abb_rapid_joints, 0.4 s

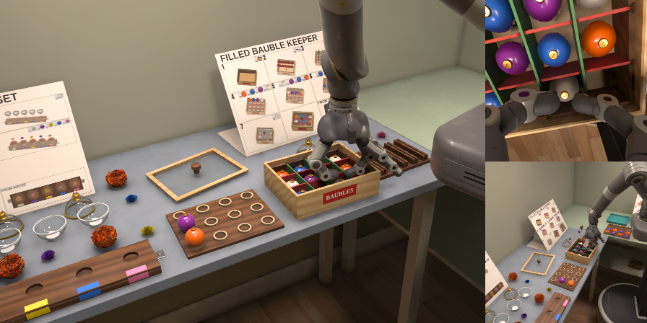R joints -60 50 -52 135 66 44 55, 419 68 858, 0 -1 -100, -50 -87 1, 12, tips 0 -19 158, 30 124 157, 0 16 160, -30 124 157. Torso joints 822. Base. Camera -213 811 1455, 70 -51 -49, -62 -78 -7
MoveAbsJ [-59.8,50.1,-52.3,134.5,65.7,44.0,54.6], vmax, fine, tool0;
g_MoveTo 12.3;
Set_thumb [0.0,-19.1,158.2];
Set_index [30.3,124.2,156.9];
Set_middle [0.0,16.5,159.9];
Set_ring [-30.3,124.5,156.9];
Set_torso [822.3];
Set_base [0.0,0.0,0.0];

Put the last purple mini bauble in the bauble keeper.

MoveAbsJ [-62.2,48.2,-54.9,134.5,61.3,45.2,58.2], vmax, fine, tool0;
g_MoveTo 12.6;
Set_thumb [0.0,-19.0,158.2];
Set_index [30.3,124.4,156.6];
Set_middle [0.0,16.6,159.9];
Set_ring [-30.3,123.5,157.3];
Set_base [-0.1,0.0,0.0];
